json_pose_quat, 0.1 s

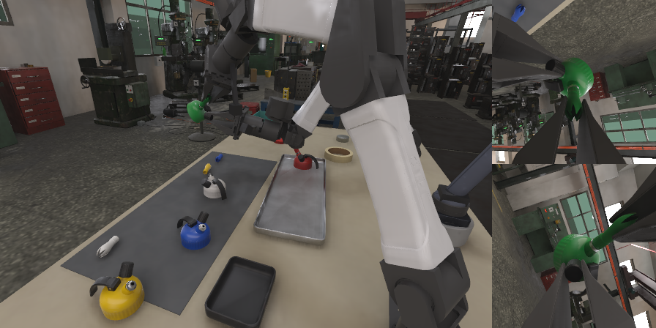R 577 21 184, 93 28 22, -19 -15 97, 18. L 563 50 240, 74 -30 -60, 58 74 34, 17. Camera 178 583 363, 41 -81 -43, -89 -46 1
{"right": {"position": [0.577, 0.021, 0.184], "rotation": [0.438, 0.392, 0.485, 0.648], "gripper": 0.018}, "left": {"position": [0.563, 0.050, 0.240], "rotation": [0.445, 0.358, 0.821, 0.011], "gripper": 0.017}}

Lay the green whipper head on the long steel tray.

{"right": {"position": [0.578, 0.020, 0.183], "rotation": [0.438, 0.393, 0.486, 0.646], "gripper": 0.008}, "left": {"position": [0.564, 0.050, 0.240], "rotation": [0.434, 0.534, 0.717, 0.111], "gripper": 0.014}}
